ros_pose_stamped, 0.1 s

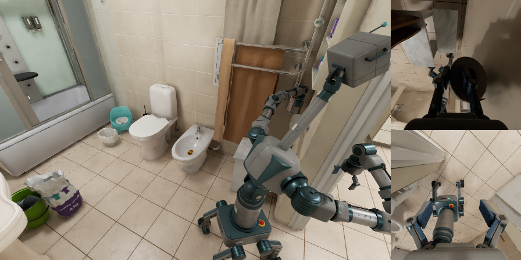R 437 -117 832, 0 0 -100, 0 -100 0, 96. L 589 532 836, -16 -22 -96, 80 -60 0, 27. Base. Camera -463 -609 1621, 16 80 -58, 98 -19 1
right_pose: {position: {x: 0.4368, y: -0.1173, z: 0.8324}, orientation: {x: -1.000, y: 0.000, z: 0.000, w: 0.001}}
right_gripper: {position: 0.0960}
left_pose: {position: {x: 0.5895, y: 0.5316, z: 0.8358}, orientation: {x: 0.886, y: 0.444, z: -0.119, w: 0.062}}
left_gripper: {position: 0.0271}
base: {forward: 0.0000, left: 0.0000, turn_left: 0.000}

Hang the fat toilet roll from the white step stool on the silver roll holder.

right_pose: {position: {x: 0.4367, y: -0.1171, z: 0.8326}, orientation: {x: -1.000, y: 0.000, z: 0.000, w: 0.001}}
left_pose: {position: {x: 0.5818, y: 0.5253, z: 0.8238}, orientation: {x: 0.884, y: 0.443, z: -0.137, w: 0.068}}
left_gripper: {position: 0.0463}
base: {forward: 0.0001, left: 0.0000, turn_left: 0.000}
